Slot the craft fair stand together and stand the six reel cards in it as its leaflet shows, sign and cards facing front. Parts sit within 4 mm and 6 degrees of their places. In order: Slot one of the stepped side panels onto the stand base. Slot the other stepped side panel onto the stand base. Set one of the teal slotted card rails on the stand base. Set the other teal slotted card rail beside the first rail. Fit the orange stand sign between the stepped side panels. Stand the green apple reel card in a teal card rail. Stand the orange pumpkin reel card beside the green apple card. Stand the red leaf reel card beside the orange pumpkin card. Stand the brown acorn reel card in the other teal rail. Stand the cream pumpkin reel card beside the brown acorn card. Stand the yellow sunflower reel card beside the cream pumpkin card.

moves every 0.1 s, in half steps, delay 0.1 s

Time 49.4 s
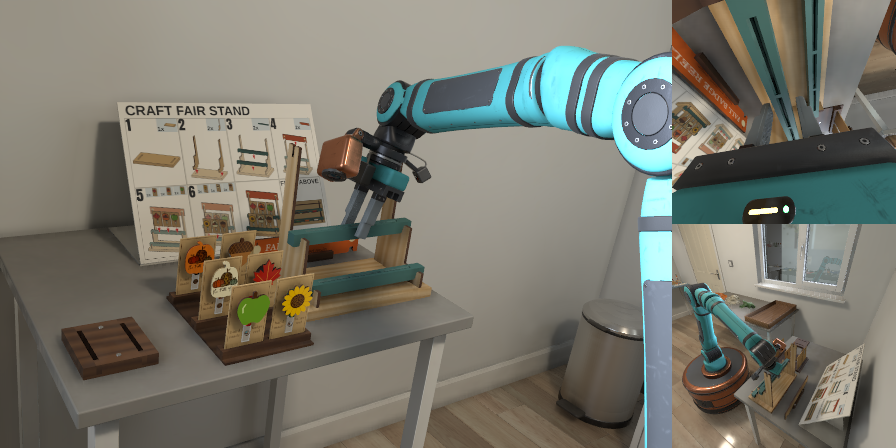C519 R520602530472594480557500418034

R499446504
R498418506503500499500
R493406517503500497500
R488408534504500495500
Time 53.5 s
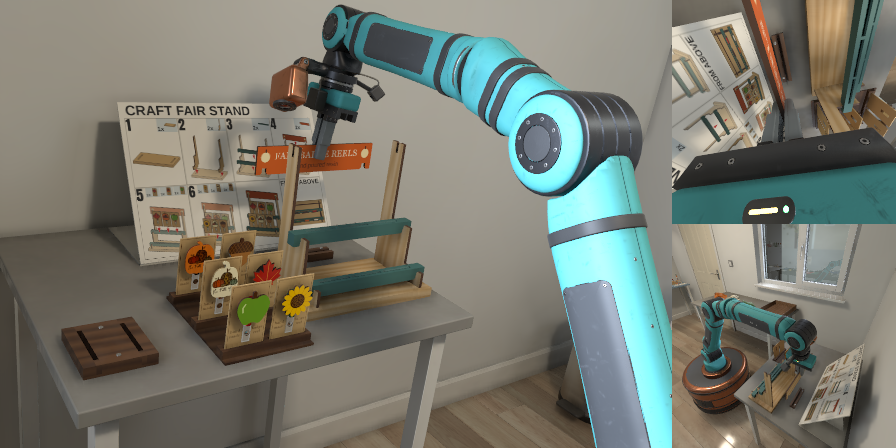C519 R500575558486599491557500418004

R554388420
R561416417
R561448423
R549482442
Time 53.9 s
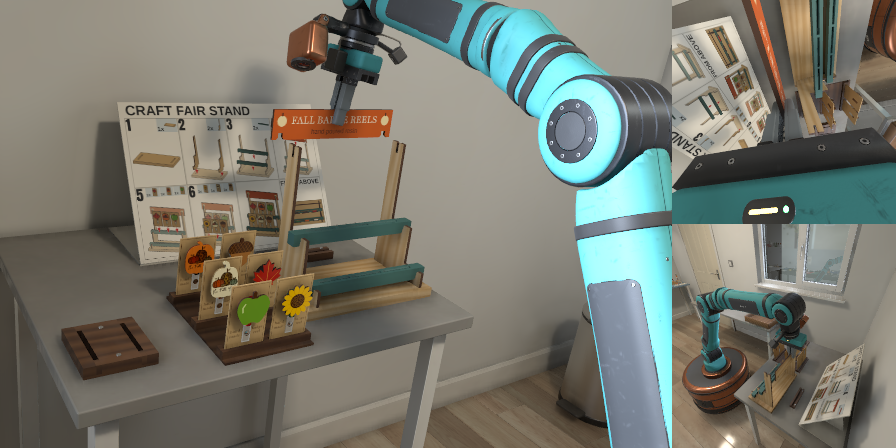C519 R507557546486599491557500418004

R533506466
R517514483
R509510493
hold
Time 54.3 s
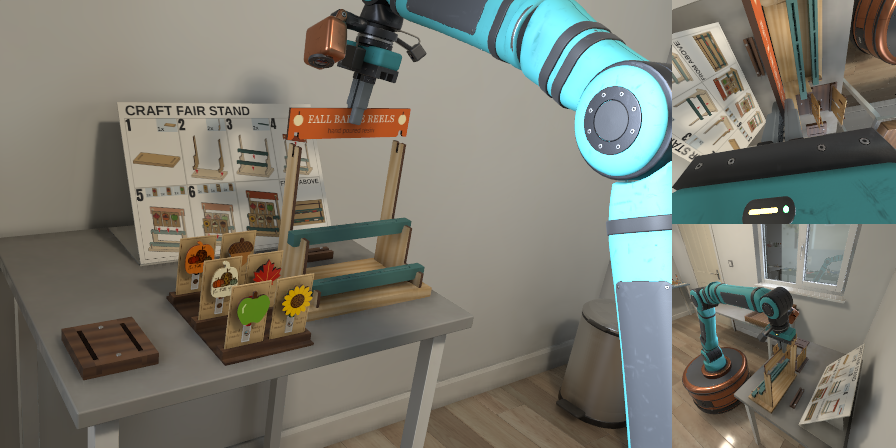C519 R513556539486599490557500418004

hold
hold
R503498499
R503500499
R503502499500502500500
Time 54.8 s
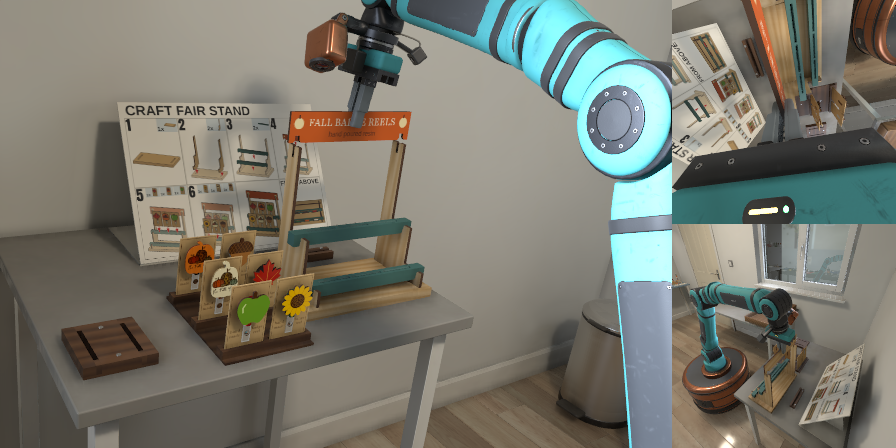C519 R514557539486599490557500418004

R503506499
R503508499
R501510498
R501510498
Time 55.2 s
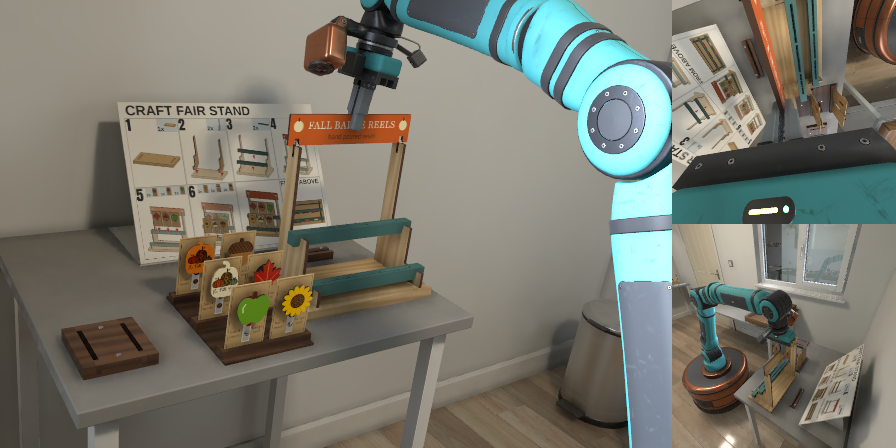C519 R514558539486599490556500417004

R501510496
R503510497
R503510497
R503510499
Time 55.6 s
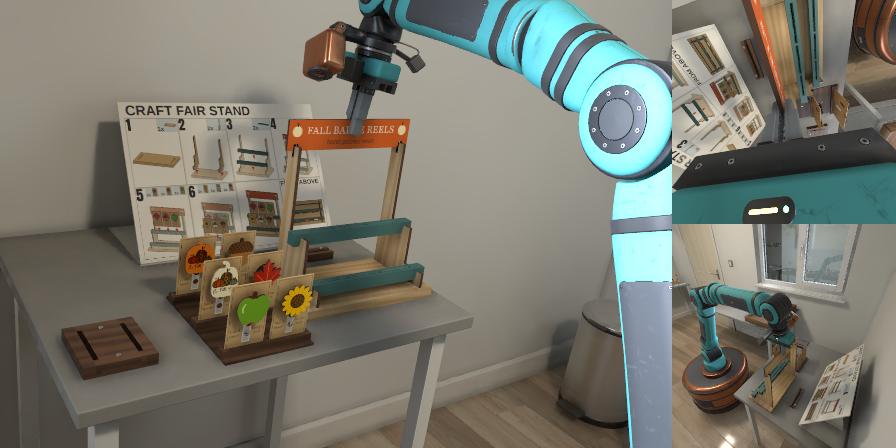C519 R513560539486599490556500417004

R503510499
R503510499
R503510499
R503510499
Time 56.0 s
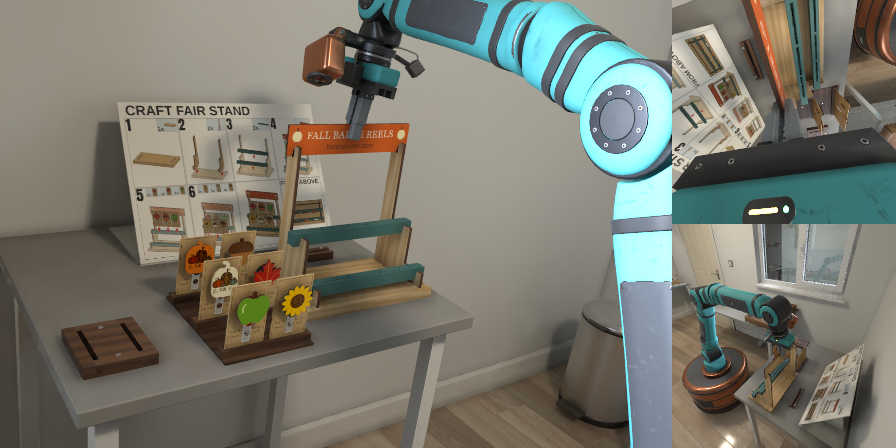C519 R513562539486599490556500417004

R503510499
R503510499
R503510499
R503510499
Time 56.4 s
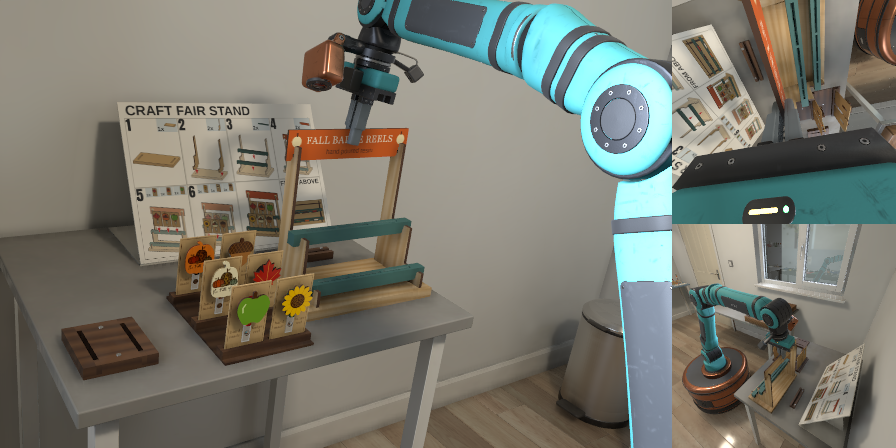C519 R513564539486599490556500417004

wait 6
R501500498
hold
hold
R503500499
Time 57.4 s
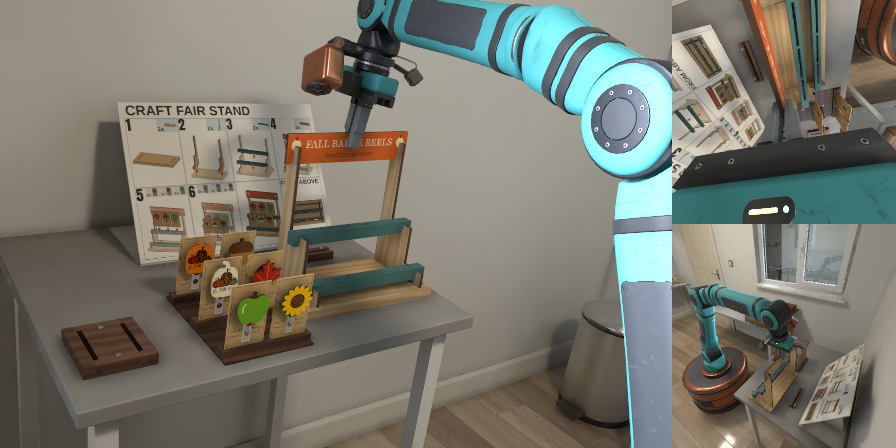C519 R514566539486599490556500417004

hold
hold
R503496499
hold
hold
hold
R501498498500500500514
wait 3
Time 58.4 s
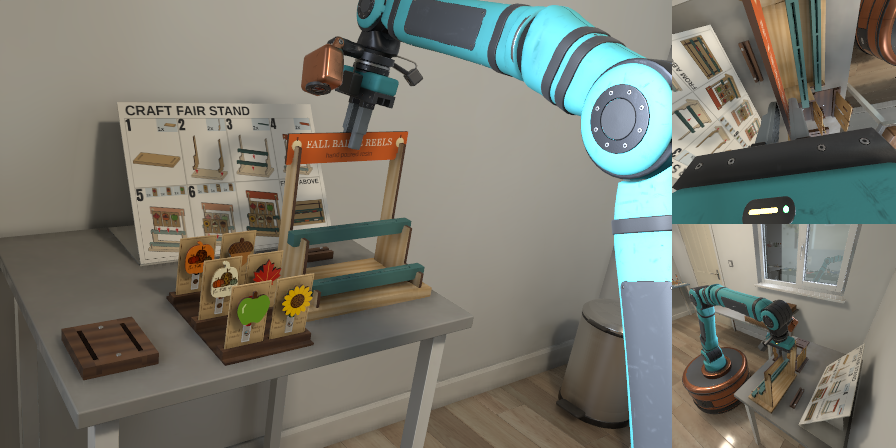C519 R513566539486599490556500417018

R503494497
R503480497502500501500
R503464497
R502446494
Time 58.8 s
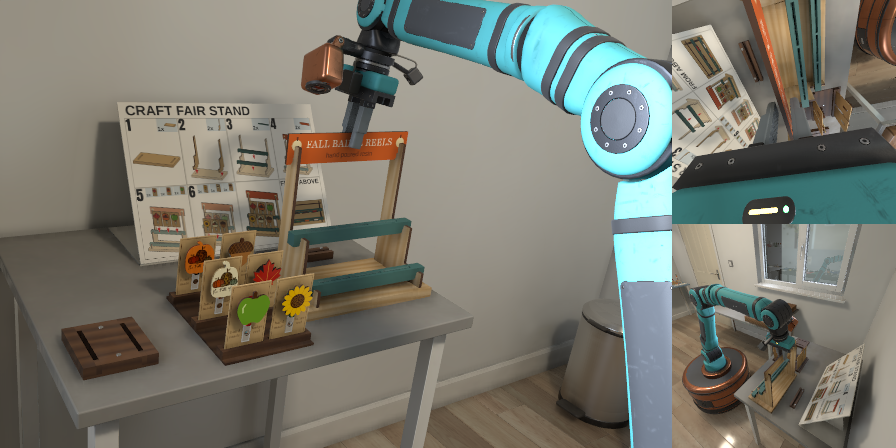C519 R513565539486599490556500417018

R498438488
R489446463501500498500
R477460435503500497500
R463480403
